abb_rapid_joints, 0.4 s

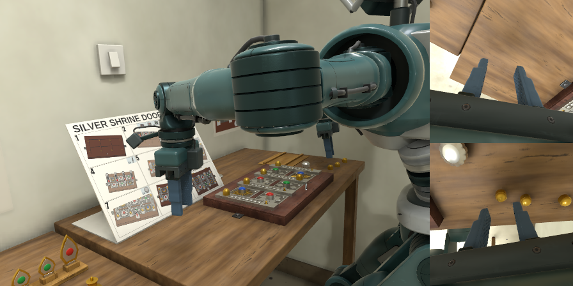R joints 89 81 -107 134 -96 84 -137, 269 -313 60, -17 -3 -99, 18 -98 0, 35. L joints 84 92 -89 121 -92 86 -131, 330 410 113, 0 0 -100, 34 -94 0, 40. Torso joints 348. Base. Camera -88 834 359, 60 -77 -21, -80 -60 -5
T_ROB_R: MoveAbsJ [89.4,80.8,-107.4,133.8,-95.9,84.5,-136.7], vmax, fine, tool0;
T_ROB_R: g_MoveTo 34.7;
T_ROB_L: MoveAbsJ [84.1,92.0,-88.5,121.1,-92.0,86.1,-130.6], vmax, fine, tool0;
T_ROB_L: g_MoveTo 40.3;
Set_torso [347.7];
Set_base [0.0,0.0,0.0];

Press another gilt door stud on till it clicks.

T_ROB_R: MoveAbsJ [87.0,79.9,-108.6,132.6,-98.6,82.0,-136.8], vmax, fine, tool0;
Set_base [-0.2,0.1,0.0];
